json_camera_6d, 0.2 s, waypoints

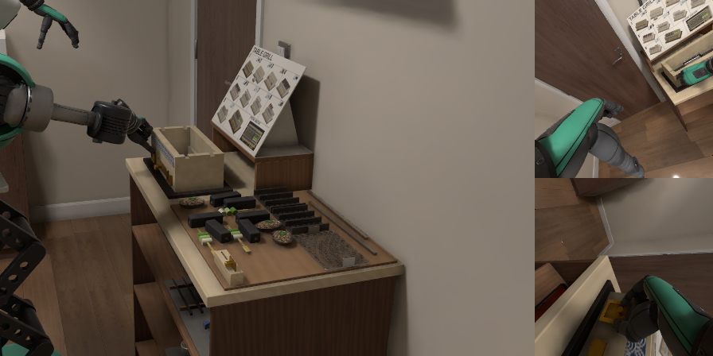R -386 -97 2070, 58 64 50, -37 -34 86, 14, tips 15 25 124, 15 65 125, 7 44 70, -10 41 62, -21 39 57. L -694 -441 2091, -5 94 34, -85 14 -51, 96, tips 15 12 123, 21 -106 124, 4 -106 125, -13 -107 122, -28 -104 102. Base. Camera 1525, 5 -94 -34
{"right": {"position": [-0.386, -0.097, 2.070], "rotation": [-0.728, 0.684, -0.043, -0.371, -0.342, 0.863], "gripper": 0.014, "thumb": [0.015, 0.025, 0.124], "index": [0.015, 0.065, 0.125], "middle": [0.007, 0.044, 0.070], "ring": [-0.010, 0.041, 0.062], "little": [-0.021, 0.039, 0.057]}, "left": {"position": [-0.694, -0.441, 2.091], "rotation": [0.523, 0.313, -0.793, -0.851, 0.140, -0.506], "gripper": 0.096, "thumb": [0.015, 0.012, 0.123], "index": [0.021, -0.106, 0.124], "middle": [0.004, -0.106, 0.125], "ring": [-0.013, -0.107, 0.122], "little": [-0.028, -0.104, 0.102]}, "base": [0.000, 0.000, 0.000]}

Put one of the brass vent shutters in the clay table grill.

{"right": {"position": [-0.392, -0.101, 2.065], "rotation": [-0.728, 0.684, -0.043, -0.371, -0.342, 0.863], "gripper": 0.013, "thumb": [0.015, 0.027, 0.124], "index": [0.015, 0.067, 0.125], "middle": [0.007, 0.044, 0.072], "ring": [-0.010, 0.041, 0.064], "little": [-0.021, 0.039, 0.059]}, "left": {"position": [-0.694, -0.441, 2.091], "rotation": [0.523, 0.313, -0.793, -0.851, 0.140, -0.506], "gripper": 0.096, "thumb": [0.015, 0.012, 0.123], "index": [0.021, -0.106, 0.124], "middle": [0.004, -0.106, 0.125], "ring": [-0.013, -0.107, 0.122], "little": [-0.028, -0.104, 0.102]}, "base": [0.000, 0.000, 0.000]}
